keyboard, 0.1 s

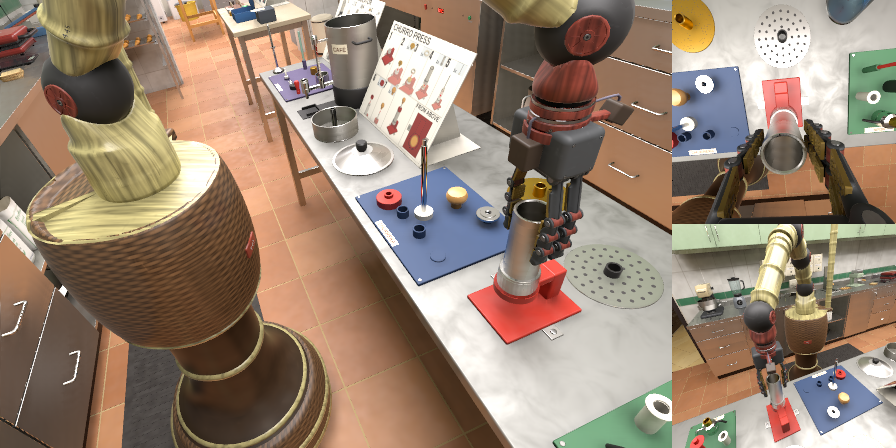R 223 406 411, 0 100 0, 30 0 -95, 64. Base. Camera 584, -9 65 76, 99 14 0

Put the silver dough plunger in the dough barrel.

> r3
